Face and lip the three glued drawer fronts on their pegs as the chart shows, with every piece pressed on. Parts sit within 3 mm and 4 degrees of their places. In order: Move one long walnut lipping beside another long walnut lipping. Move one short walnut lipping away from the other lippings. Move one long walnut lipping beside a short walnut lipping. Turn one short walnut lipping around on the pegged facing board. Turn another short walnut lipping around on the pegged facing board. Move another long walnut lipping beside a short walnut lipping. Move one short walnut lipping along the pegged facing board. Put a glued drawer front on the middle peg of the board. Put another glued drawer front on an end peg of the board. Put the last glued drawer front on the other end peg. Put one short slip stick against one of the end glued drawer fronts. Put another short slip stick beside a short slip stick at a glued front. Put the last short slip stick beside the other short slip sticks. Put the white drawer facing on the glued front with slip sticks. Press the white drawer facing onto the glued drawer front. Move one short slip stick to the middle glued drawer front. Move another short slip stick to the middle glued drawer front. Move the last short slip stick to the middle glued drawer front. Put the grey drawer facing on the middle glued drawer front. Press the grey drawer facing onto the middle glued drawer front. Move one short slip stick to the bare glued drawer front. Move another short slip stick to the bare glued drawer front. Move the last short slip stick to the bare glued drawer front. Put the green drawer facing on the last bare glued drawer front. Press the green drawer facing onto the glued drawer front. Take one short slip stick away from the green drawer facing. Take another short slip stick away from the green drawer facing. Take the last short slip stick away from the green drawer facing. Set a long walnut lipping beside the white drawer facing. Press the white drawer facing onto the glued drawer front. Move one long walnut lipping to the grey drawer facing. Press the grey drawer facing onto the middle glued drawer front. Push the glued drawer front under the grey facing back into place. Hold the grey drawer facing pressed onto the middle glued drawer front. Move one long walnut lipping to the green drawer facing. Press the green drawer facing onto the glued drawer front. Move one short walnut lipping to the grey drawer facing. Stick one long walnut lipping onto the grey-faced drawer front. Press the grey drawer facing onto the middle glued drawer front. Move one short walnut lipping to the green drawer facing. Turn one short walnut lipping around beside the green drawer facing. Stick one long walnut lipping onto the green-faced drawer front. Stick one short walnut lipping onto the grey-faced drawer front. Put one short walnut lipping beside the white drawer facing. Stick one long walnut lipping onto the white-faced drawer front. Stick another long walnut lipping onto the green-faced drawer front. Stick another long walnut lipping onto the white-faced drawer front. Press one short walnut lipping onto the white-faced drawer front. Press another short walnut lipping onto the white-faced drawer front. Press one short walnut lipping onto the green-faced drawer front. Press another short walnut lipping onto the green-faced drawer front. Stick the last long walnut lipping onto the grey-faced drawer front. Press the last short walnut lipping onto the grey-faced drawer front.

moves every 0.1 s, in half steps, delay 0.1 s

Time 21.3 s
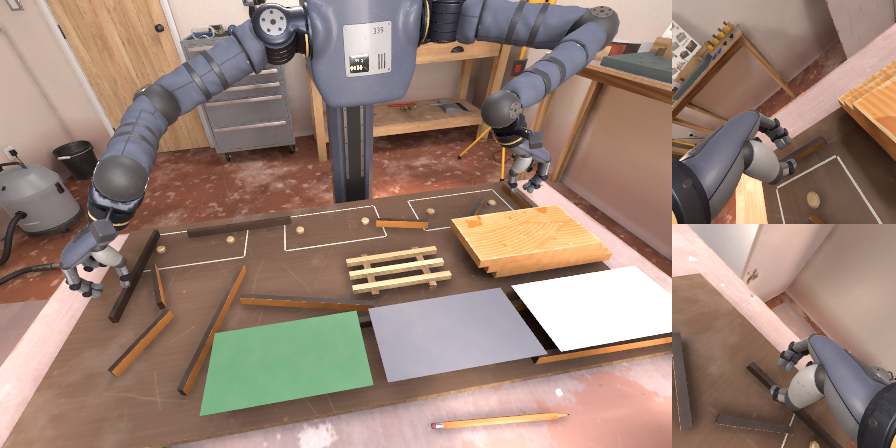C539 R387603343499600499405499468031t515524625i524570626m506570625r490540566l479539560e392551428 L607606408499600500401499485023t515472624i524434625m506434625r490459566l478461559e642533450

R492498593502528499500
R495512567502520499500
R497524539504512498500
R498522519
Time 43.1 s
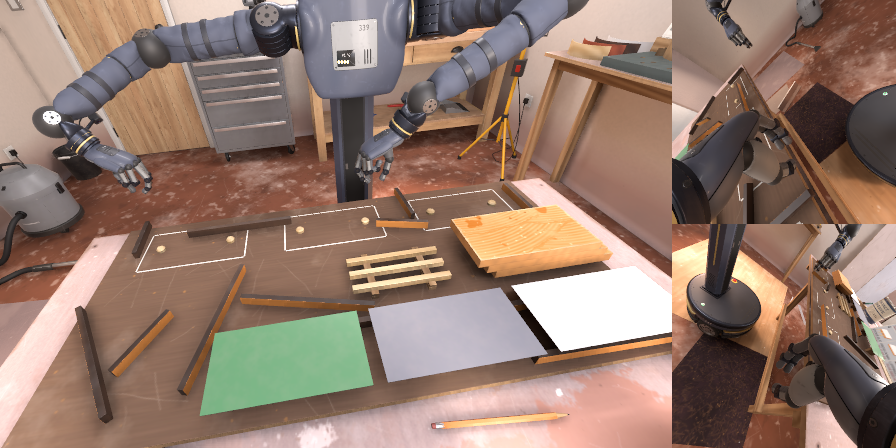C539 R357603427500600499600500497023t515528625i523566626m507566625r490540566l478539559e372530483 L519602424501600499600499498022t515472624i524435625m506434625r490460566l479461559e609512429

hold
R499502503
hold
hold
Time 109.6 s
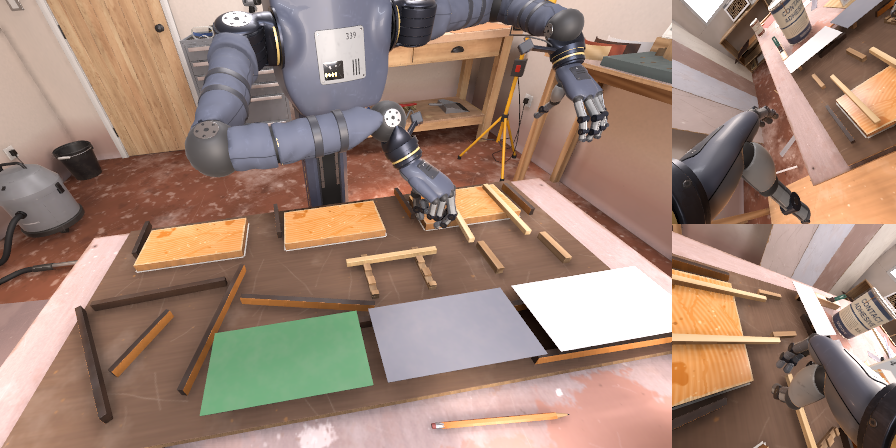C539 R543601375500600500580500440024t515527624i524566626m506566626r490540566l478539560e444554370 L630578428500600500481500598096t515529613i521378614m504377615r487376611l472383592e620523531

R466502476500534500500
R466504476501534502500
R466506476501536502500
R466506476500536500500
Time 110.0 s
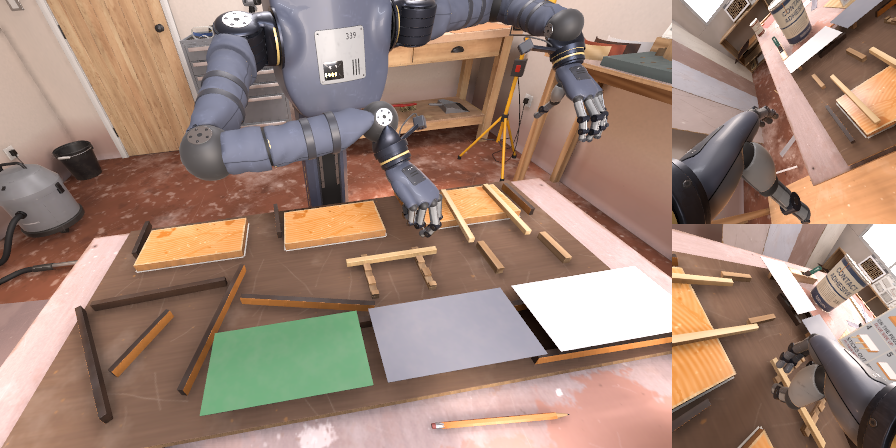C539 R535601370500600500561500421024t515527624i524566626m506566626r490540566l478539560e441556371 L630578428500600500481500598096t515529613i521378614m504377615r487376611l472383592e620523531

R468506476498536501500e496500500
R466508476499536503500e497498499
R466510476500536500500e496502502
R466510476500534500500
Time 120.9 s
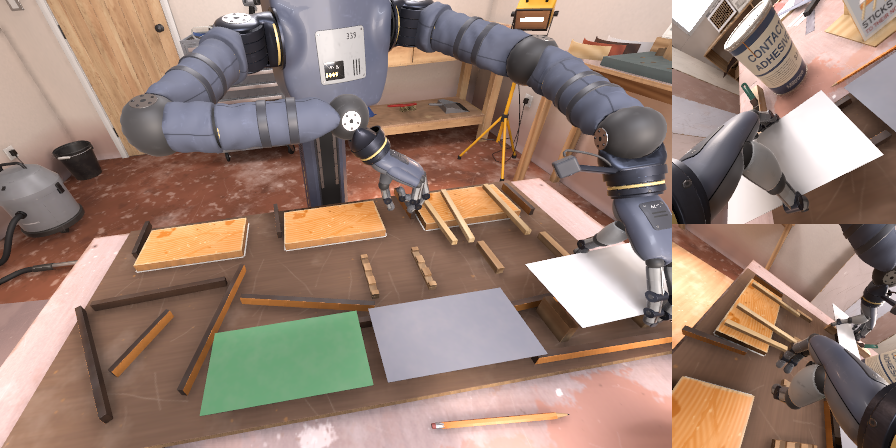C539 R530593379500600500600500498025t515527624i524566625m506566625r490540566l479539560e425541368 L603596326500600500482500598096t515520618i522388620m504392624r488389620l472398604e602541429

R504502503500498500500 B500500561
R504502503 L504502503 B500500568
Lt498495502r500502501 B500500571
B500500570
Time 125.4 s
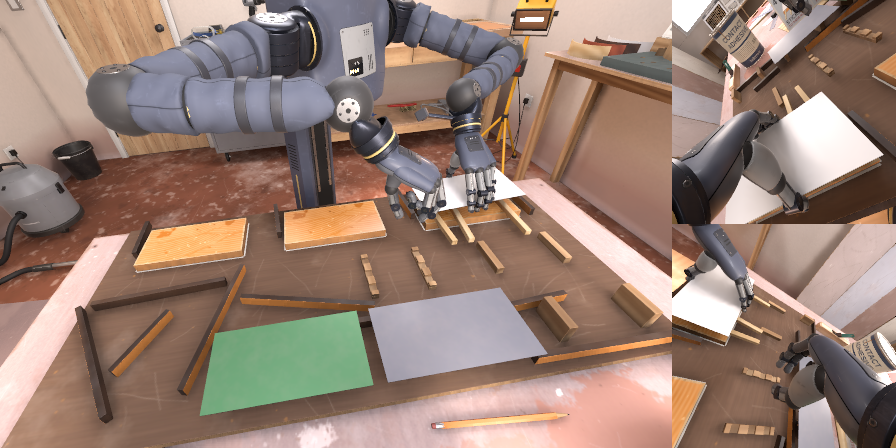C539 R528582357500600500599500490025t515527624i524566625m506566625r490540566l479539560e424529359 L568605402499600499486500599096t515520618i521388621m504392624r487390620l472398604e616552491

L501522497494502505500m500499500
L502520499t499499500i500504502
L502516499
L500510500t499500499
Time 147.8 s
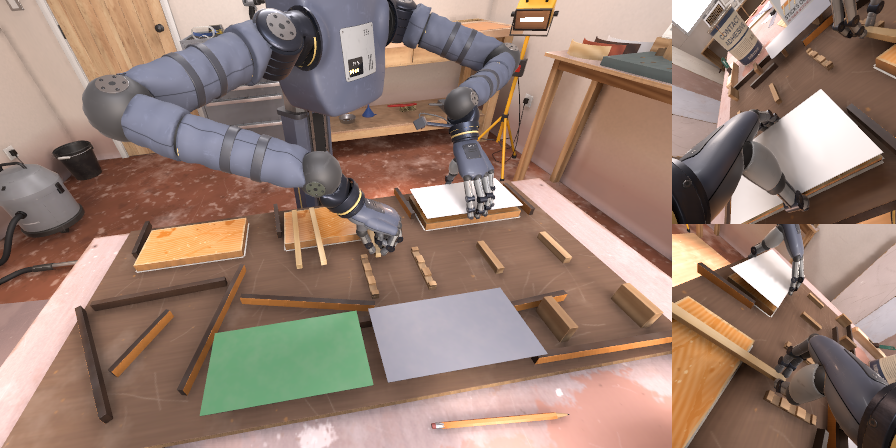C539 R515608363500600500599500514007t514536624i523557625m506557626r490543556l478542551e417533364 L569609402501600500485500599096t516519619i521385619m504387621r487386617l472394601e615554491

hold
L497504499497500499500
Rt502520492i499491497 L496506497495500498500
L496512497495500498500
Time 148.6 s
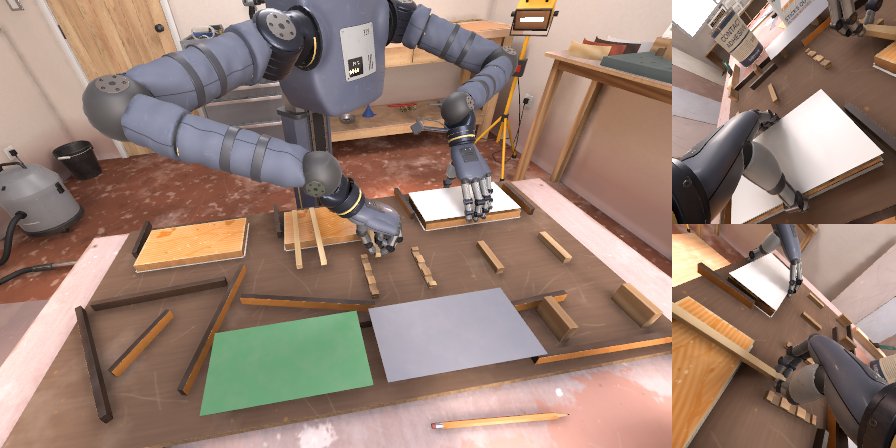C539 R515608363500600500599500514007t515536624i524557625m506557625r490543556l478542551e417533364 L568611402502600497485503599096t516520619i521386620m504387621r487386617l472394601e614556491

Rt501519493i498492497m500489494 L501506497
hold
Lt500497501r500499500
hold
hold
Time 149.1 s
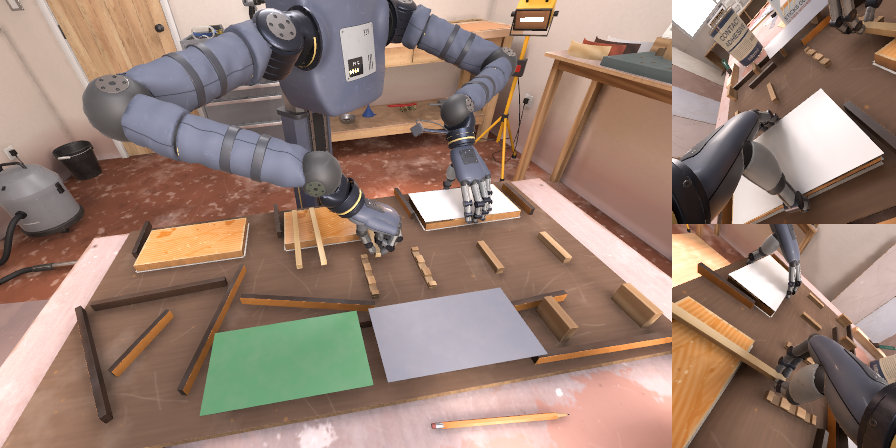C539 R515608363500600500599500514007t514535624i523557625m507557625r490543556l478542551e417533364 L568612402501600497485503599096t516520618i521386620m504387621r487386617l472394601e614557491

Lt500499500i500501500
Lt500501500i500501500r500501500
Lt500502499i500498499m500498499r500499499l500498499
Lt502503499i500497498m500497498r500497498l500497498
Lt501503498i500495497m500495497r500495497l500496497
Lt500504497i500494496m500495496r500495497l501495496
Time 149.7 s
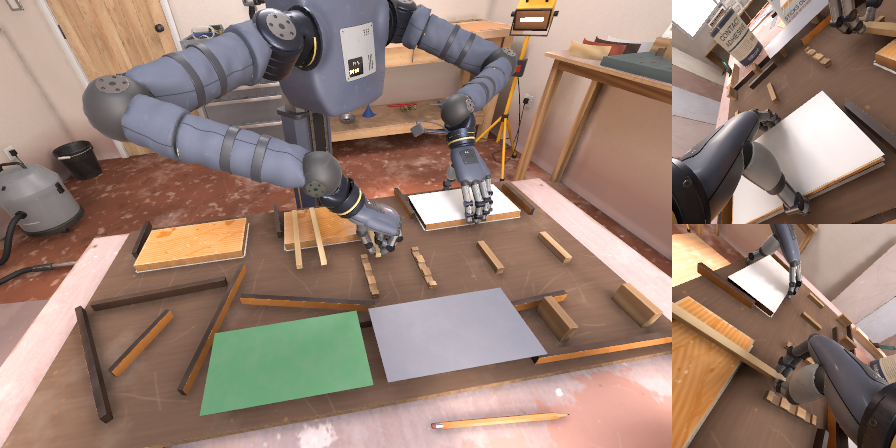C539 R515608363500600500599500514007t514535624i523557625m507557625r490543556l478542551e417533364 L568612401502600497485503599096t516523617i521384618m504385620r487384616l472392600e614557491

Lt501504497i500496497m500496497r500496497l500492493
Lt498501498
hold
Lt498499500i500501500l499497497
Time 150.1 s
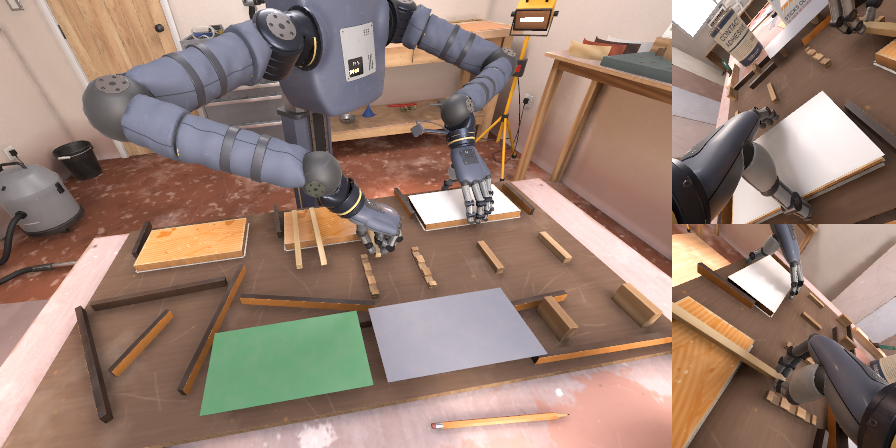C539 R515608363500600500599500514007t514535624i523557625m507557625r490543556l478542551e417533364 L568612401502600497485504599096t515526614i521380615m504380617r487379613l473386595e614557491

Ll499497497
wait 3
L501492502
L502474504e511476499
L514468520e518468518
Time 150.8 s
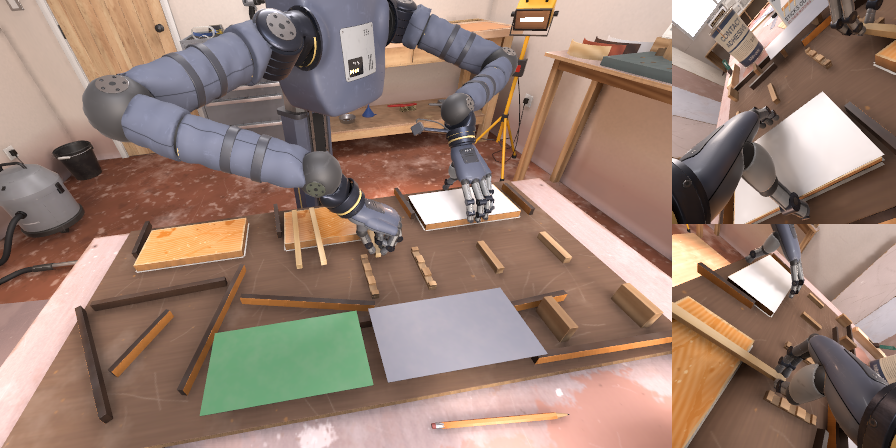C539 R515608363500600500599500514007t514535624i523557625m507557625r490543556l478542551e417533364 L568609402502600496485504599096t515526615i521381615m504380617r487379613l473386595e615555491

L533480544501500502500e523474551
L551492564504500503500l499497497e527474578
L562498577e525468592
L557500572504500503500
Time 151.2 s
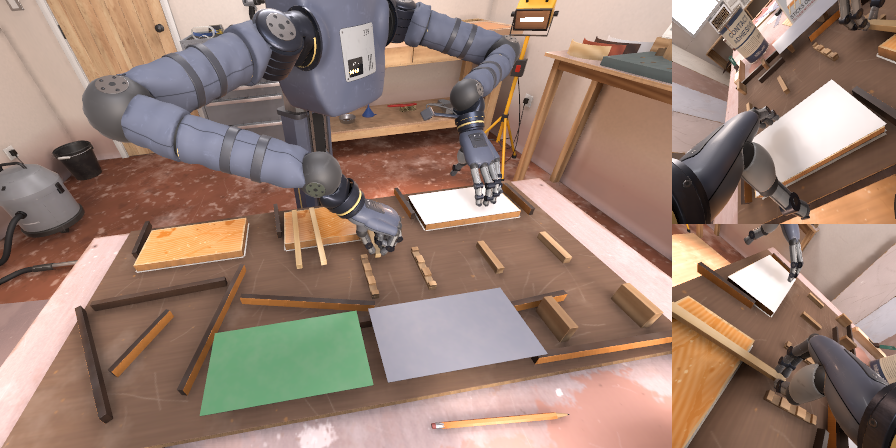C539 R515608363500600500599500514007t514535624i523557625m507557625r490543556l478542551e417533364 L578606415501600498485502599096t515526615i521381615m504380616r487379613l473386595e620549506

L543500557
L526500536503500501500
L511502514
hold
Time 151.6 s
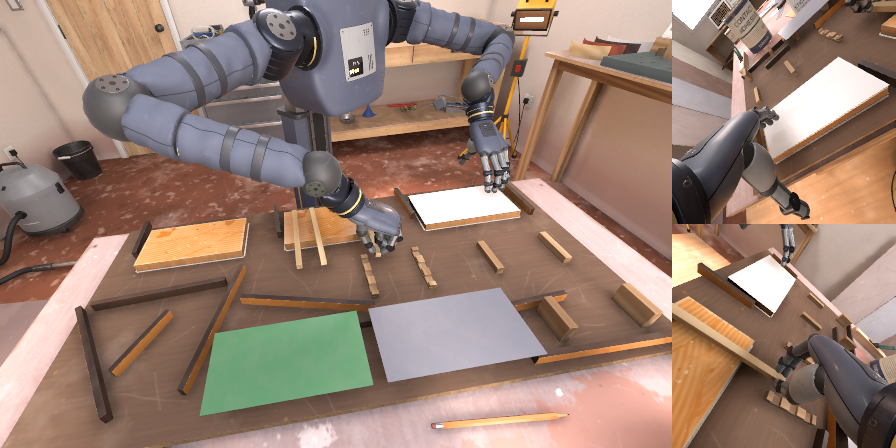C539 R515608363500600500599500514007t514535624i523557625m507557625r490543556l478542551e417533364 L585605423500600499485501599096t515526615i521381615m504380616r487379613l473386595e621547517

hold
L500502500
Rt501510497i500496499m499494497 L501496502
R500500500t501500500i500499500m500499500 L500488500
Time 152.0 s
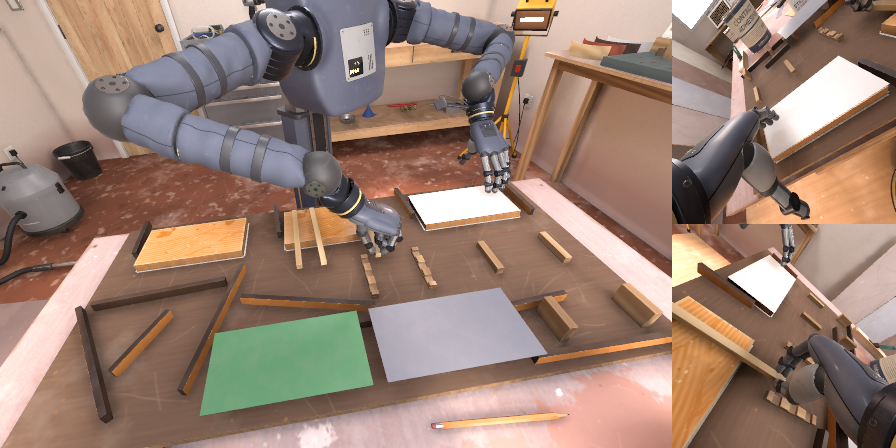C539 R515608363500600500599500514007t514535624i523557625m507557625r490543556l478542551e417533364 L585606423500600500485500599096t515526615i521381615m504380616r487379613l473386595e621546517

Rt500499500i500502500m500502500 L500482500
Rt500498500i499503500m500503500 L500480500
R500492500t500497500i500504500m500504500 L500484500
R500474500t500494500i500507500m500508500r500499502l500499501
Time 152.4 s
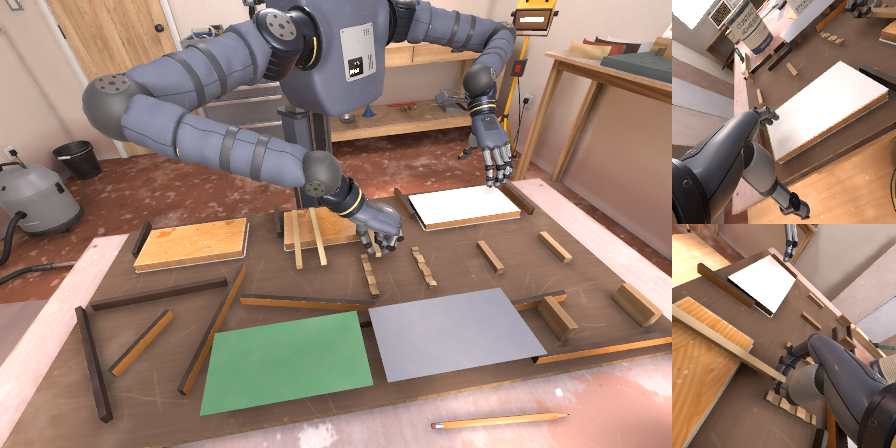C539 R515607363500600500599500514013t515532624i523560625m507560626r490543556l478542551e417533364 L585601423500600500485500599096t515526615i521381615m504380616r487379613l473386595e621544517

R500462500t500495500m500506500r500498504l500499504 L500500500
R500460500i501504500r500499503l500499503
R500472500r500499507l501499506
R500488500l501499504
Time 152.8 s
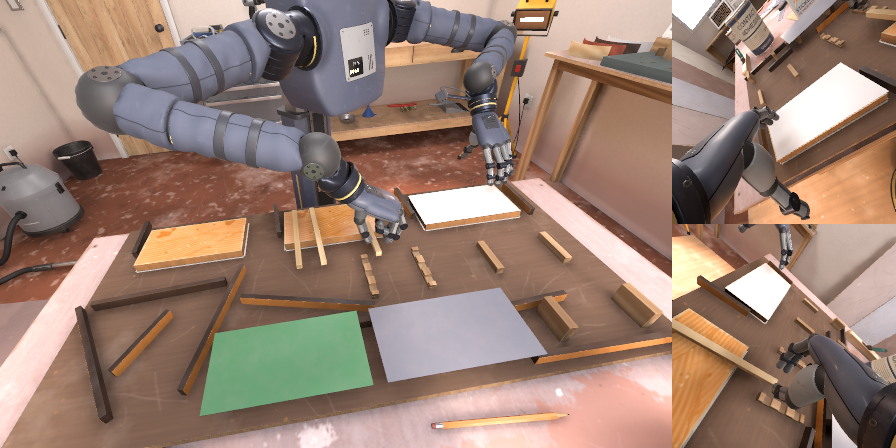C539 R515599363500600500599500514023t515528624i524566625m507566626r490541560l478540555e415530365 L585601423500600500485500599096t515526614i521381615m504380616r487379613l473386595e621544517

Rl501499504
Rr500500502
hold
Ri500501500r500500501l500500501 B496500496
B486500482
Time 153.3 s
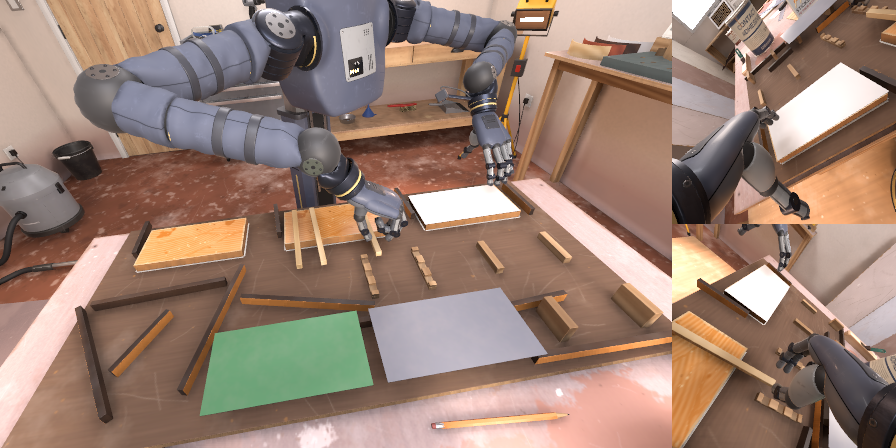C539 R515599363500600500599500514024t515527624i524566625m507566626r490541565l479539559e415530365 L585601423500600500485500599096t515526614i521381615m504380616r487379613l473385594e621544517

B473501464
R491498504 L492498502 B461502448
B455502441
R495500503 B455502442
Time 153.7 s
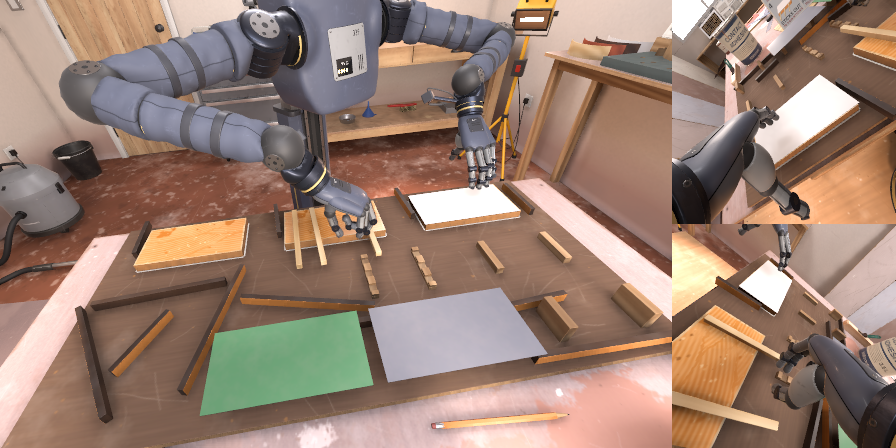C539 R491599370500600500600500502024t515527624i524567625m507566626r490541566l479539560e388530389 L567601421500600500497500600096t515526614i521381615m504380616r487379613l472385594e614544510

B462502450
R506504499 B473501464
B487501484
R521504497 L519510498 B498500491
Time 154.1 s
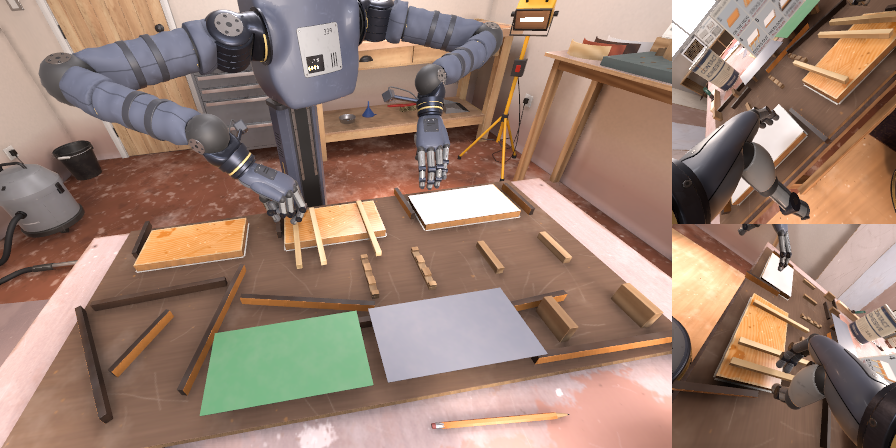C539 R464598381501600500599499489024t515527624i524567625m507566626r490541566l479539560e371530408 L547600422501600499510501599096t515526615i521381615m504380616r487379613l472385594e608544505

L528512498 B506500481
B511500463
L510508497 B515500448
B518499438
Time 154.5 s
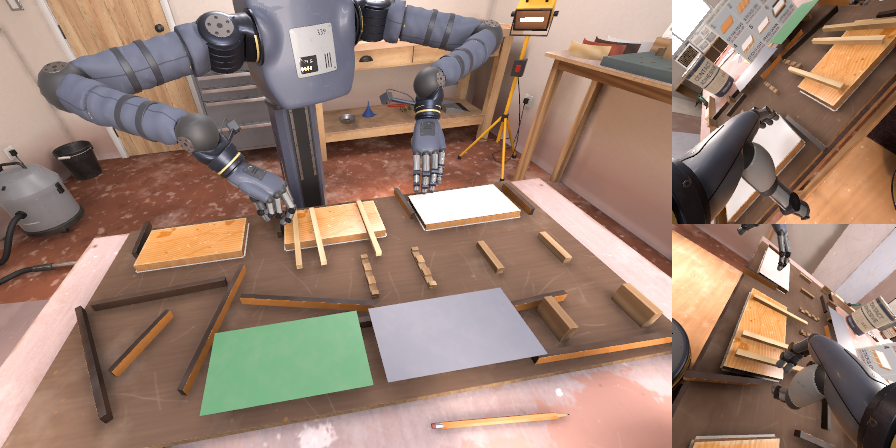C539 R460598380500600500599500483024t515527624i524567625m507566626r490541566l479539560e368532411 L545601417500600499516501599096t515526615i521381615m504380616r487379613l472385594e609544498

R482506500 L480496496501502497500 B519499433
L474494497 B519499434
B517499439
B514500449
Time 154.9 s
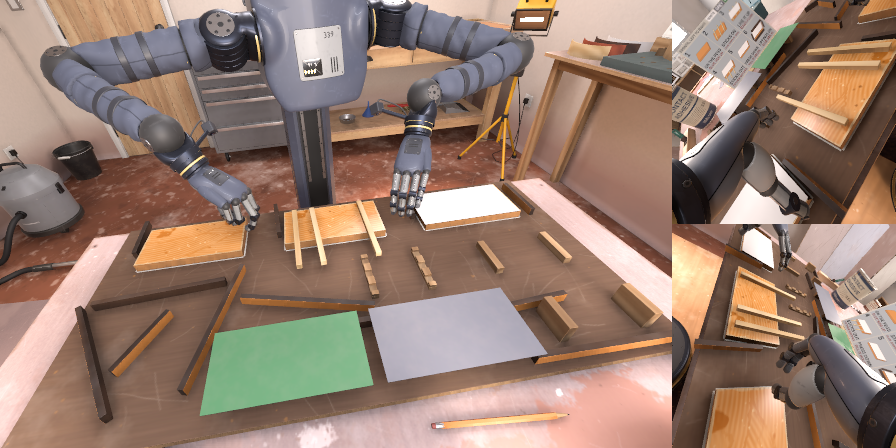C539 R439599378500600500594500465024t515527624i524567625m507566626r490541566l479539560e353530428 L529601397500600500535500594096t515526614i521381615m504380616r487379613l472385594e607544462

B510500464
L515506499 B506500480
R512500497
R508502498 L506504499
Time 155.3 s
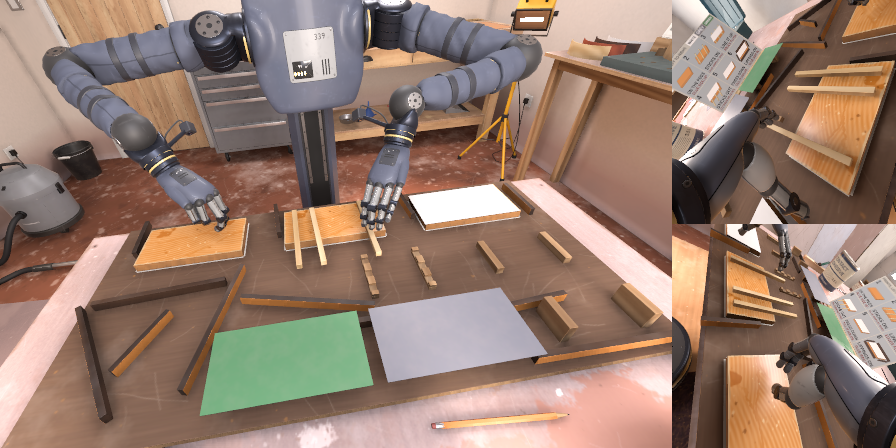C539 R426599379500600500589500454024t515527624i524567625m507566626r490541566l479539560e348530438 L518601387500600500546500589096t515526614i521381615m504380616r487379613l472385594e604544443

hold
hold
hold
hold
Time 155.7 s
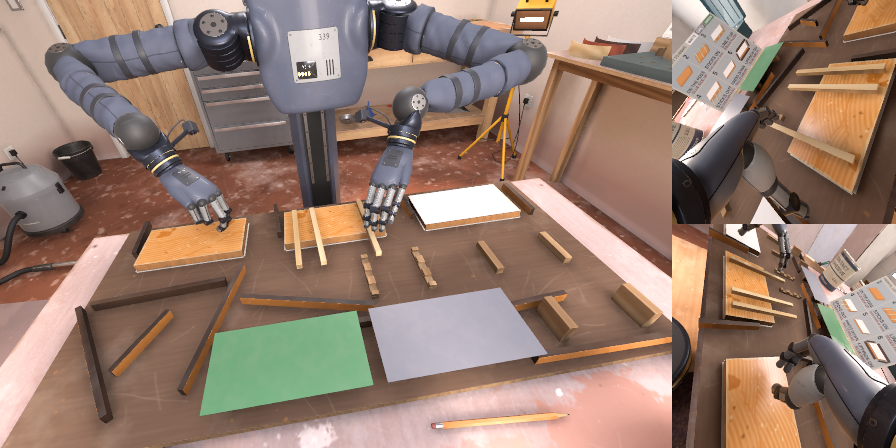C539 R427599379500600500589500454024t515527624i524567625m507566626r490541566l479539560e348530438 L519601387500600500546500589096t515526614i521381615m504380616r487379613l472384594e604544442

hold
hold
L507500477500494500500t500503498i500497498m500497498r500497498l499496497
L509494451500488500500
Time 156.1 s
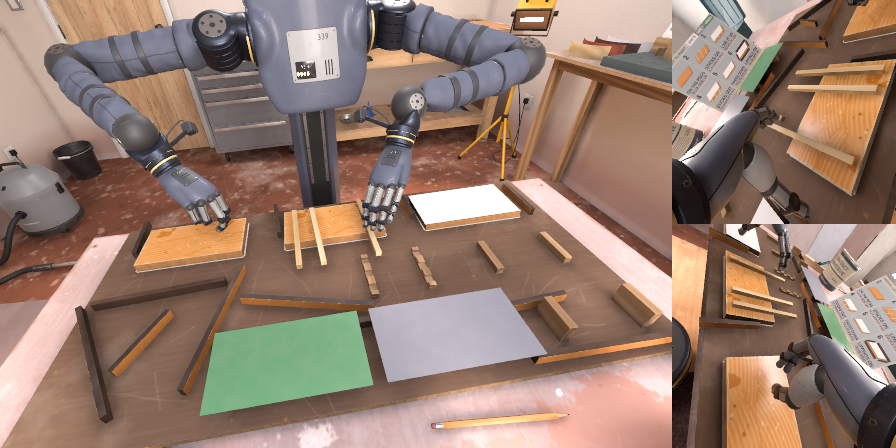C539 R427599379500600500589500454024t515527624i524567625m507566626r490541566l479539560e348530438 L519601387500600500546500589096t515526614i521381615m504380616r487379613l472384594e604544442

L515490426500482500500t500502499
L521490410500478500500
R502502499 L523490400500476500500e472488460
L524494399500476500500e466488457
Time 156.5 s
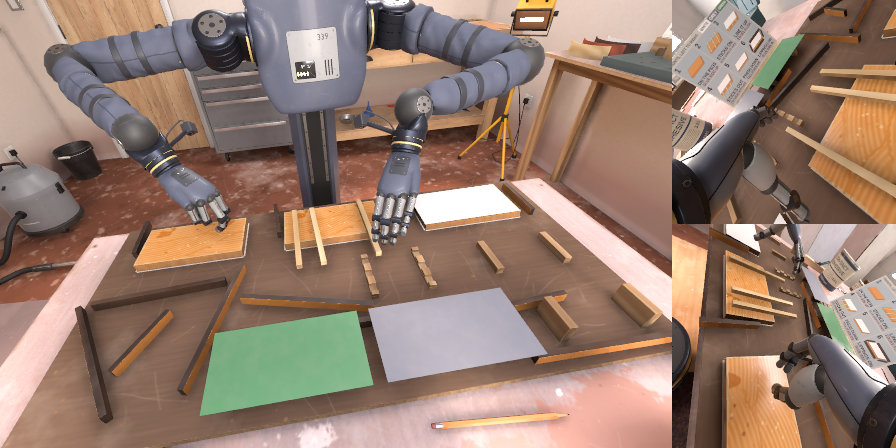C539 R427599379500600500589500454024t515527624i524567625m507566626r490541566l479539560e348530438 L522599372500600500534500594096t515529613i521378613m504377615r487376611l471381590e600543437

L523496400498476501500e465492459
L522500398498476501500e460496459
L523504397498476501500e455498457
L524506399497476499500
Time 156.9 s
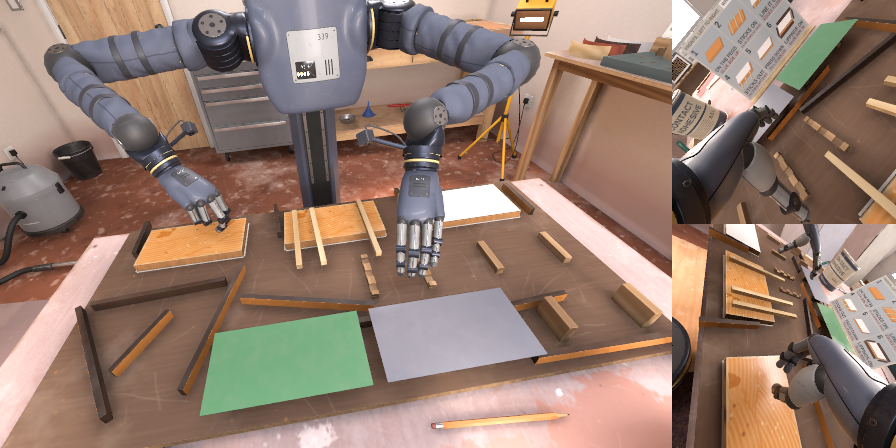C539 R427599379500600500589500454024t515527624i524567625m507566626r490541566l479539560e348530438 L527597350499600501517499599096t515529613i521378613m504377615r487376611l471381590e592542427

L524510399499476498500
L523512400499474498500
L521516401497476499500
L520520408497478499500
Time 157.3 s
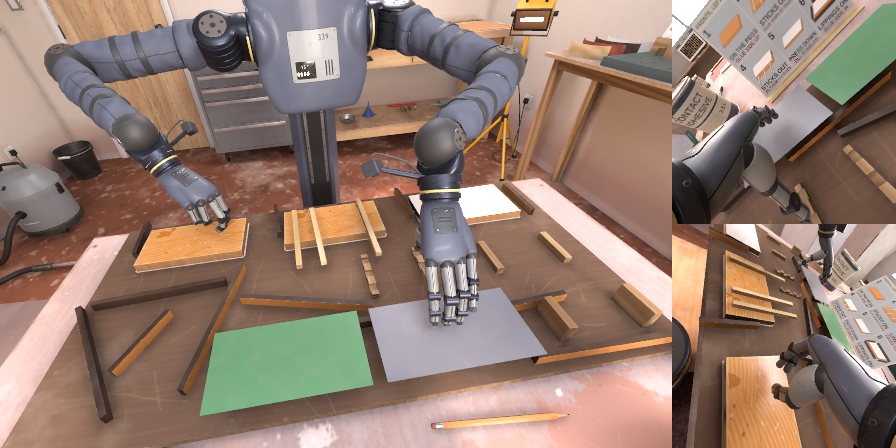C539 R427599379500600500589500454024t515527624i524567625m507566626r490541566l479539560e348530438 L532599328500600501498499600096t515529613i521378613m504377615r487376611l471381590e579543418

L517528434497484499500
L509534464497490499500
L506526486
L504512494
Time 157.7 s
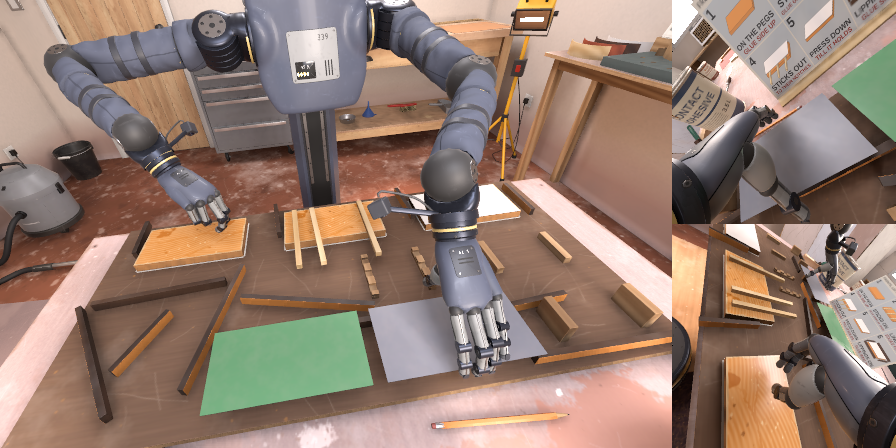C539 R426599378500600500589500454024t515527624i524567625m507566626r490541566l479539560e348530438 L535604313499600501486499599096t515529613i521378613m504377615r487376611l471381590e564545411

hold
hold
hold
hold
L500516500t500494504i500508506m500509506r500509506l501506506e498498501
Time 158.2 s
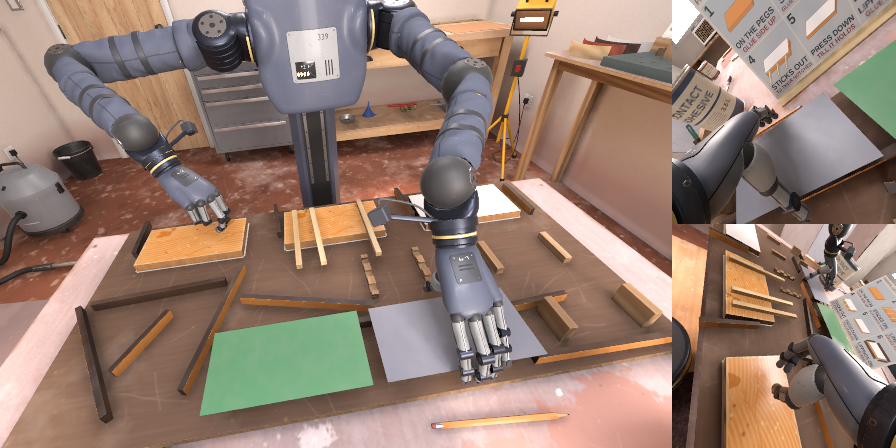C539 R427599378500600500589500454024t515527624i524567625m507566626r490541566l479539560e348530438 L535605313500600500486500599096t515529613i521378613m504377615r487376611l471381590e563546411

L498526501t500488507i500512508m500512508r500512508l501509508e496502500
L498520501i500512508m500512508r500512508l501510508
Li500512507m500512506r500512506l500511508
L500504500t501502499i500501500m500512504r500503501l500510507
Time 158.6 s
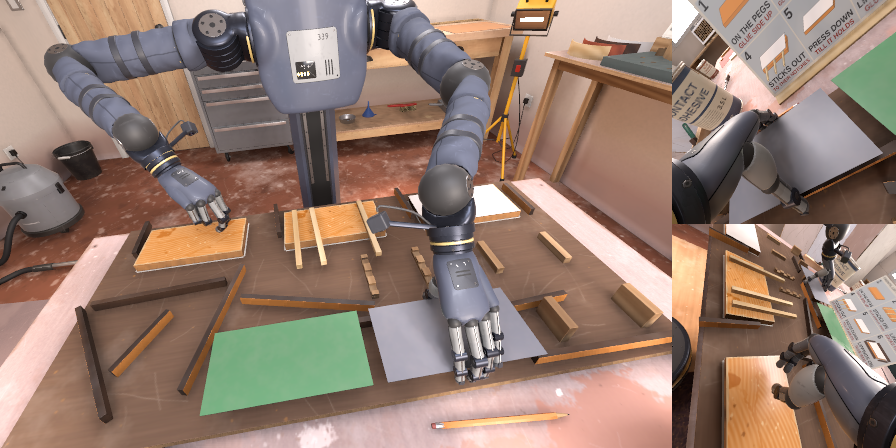C539 R427599379500600500589500454024t515527624i524567625m507566626r490541566l479539560e348530438 L535608313500600500485500599096t514523618i521385619m504387622r487387618l472389597e562546411

Lt500503497i500505501m500499499r500501500l500504503
Lt500497500i500506501
Lt499490504i500506503
Lt499489505i500504502m500501500
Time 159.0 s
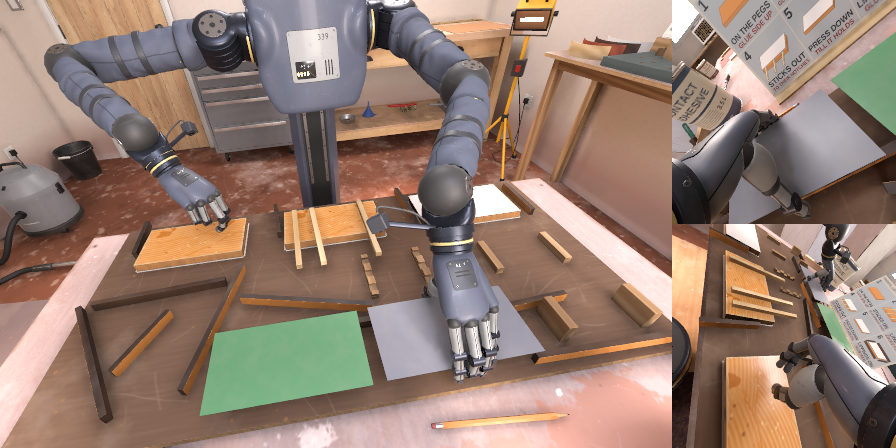C539 R427599378500600500589500454024t515527624i524567625m507566626r490541566l479539560e348530438 L535608313500600500485500599096t515525615i521388620m504391623r487389619l472396603e562546411

Li500507503m500504501l500501500
Li500510504r500502501
Lt500495501i500511504m500503501
Lr500503501
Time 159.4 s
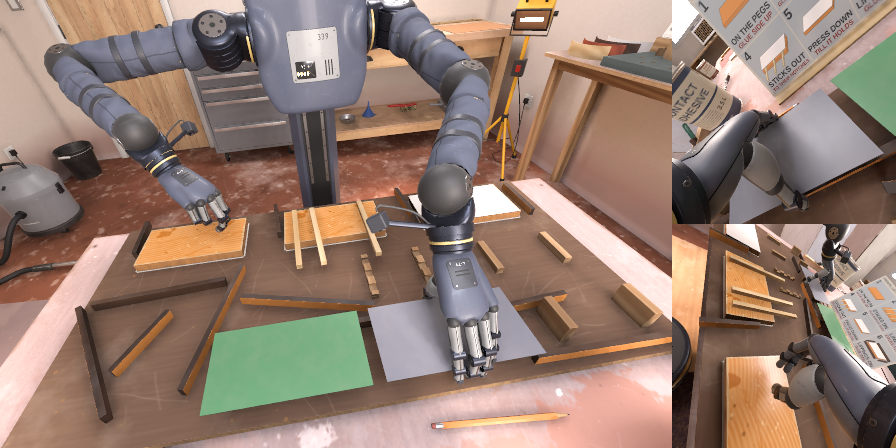C539 R427599379500600500589500454024t515527624i524567625m507566626r490541566l479539560e348530438 L535608313500600500486500599096t515519619i521386620m504392623r487388619l473397603e562546411

Lm500502501r501504501
hold
hold
L500494500t498495502r500501501
L500482500
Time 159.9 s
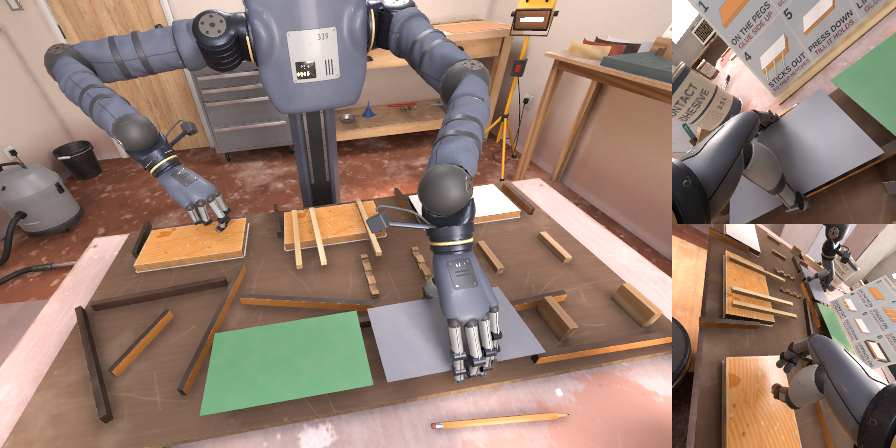C539 R427599379500600500589500454024t515527624i524567625m507566626r490541566l479539560e348530438 L535608313500600500486500599096t516520618i521387620m504392624r488389619l472397602e562546411

L502472499
L501470502r500504501
L488476521
L476482543
